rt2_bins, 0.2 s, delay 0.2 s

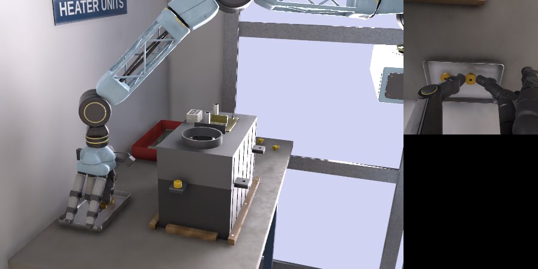R 855 302 51, 1 -2 -100, -1 100 -2, 21, tips 0 -24 176, 30 113 166, 0 21 178, -30 113 166. Base. Camera 276 1221 651, 28 -89 -35, -95 -30 2

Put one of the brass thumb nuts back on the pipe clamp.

0 122 124 167 128 129 134 243 128 128 128 128 125 130 128 128 128 128 125 130 128 128 128
